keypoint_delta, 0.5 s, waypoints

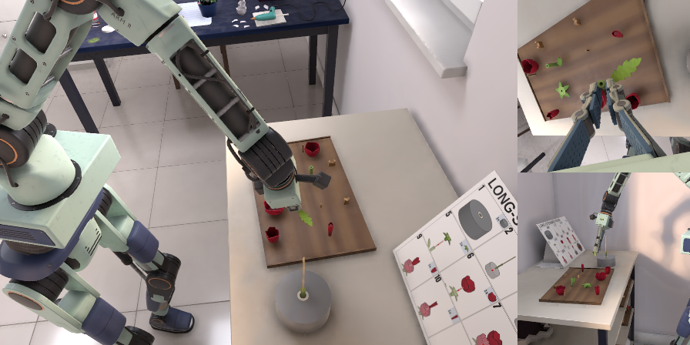R 29 681 544, 18 91 37, 6 36 -93, 10. Base. Camera 1629, -6 73 68, 100 8 0

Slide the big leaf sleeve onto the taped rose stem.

R454387384545517391528497398 B500500500
